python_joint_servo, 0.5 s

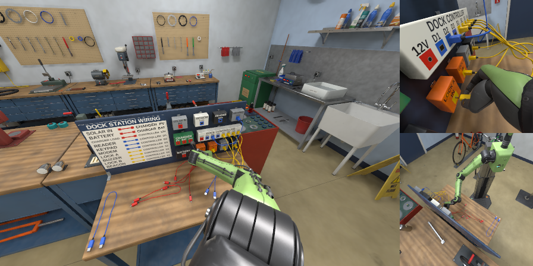R joints -2 50 79 -75 155, 409 -656 97, 57 -42 -70, -69 -71 -14, 0, tips 13 37 123, 16 59 125, 7 45 62, -10 43 56. Torso joints 859. Base. Head -60 36. Camera 93 -76 750, 41 -70 -58, -86 -50 0
arm.servo_j([-0.031, 0.867, 1.377, -1.315, 2.713])
arm.gripper.move(0.000)
arm.move_thumb(0.013, 0.037, 0.123)
arm.move_index(0.016, 0.059, 0.125)
arm.move_middle(0.007, 0.045, 0.062)
arm.move_ring(-0.010, 0.043, 0.056)
torso.move(0.859)
base.move(0.000, 0.000, 0.000)
head.move(-1.044, 0.620)

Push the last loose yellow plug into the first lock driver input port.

arm.servo_j([-0.060, 0.874, 1.412, -1.328, 2.737])
arm.move_thumb(0.020, 0.064, 0.111)
arm.move_index(0.021, 0.032, 0.112)
arm.move_middle(0.007, 0.045, 0.063)
base.move(0.000, 0.000, 0.001)
